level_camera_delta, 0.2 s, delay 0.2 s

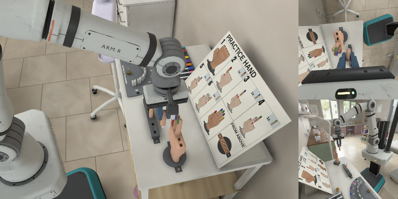R 47 582 407, 1 100 0, -98 1 -21, 14. Camera 817, 1 78 62, 100 -1 0

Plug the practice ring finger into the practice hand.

R539504459499500500486
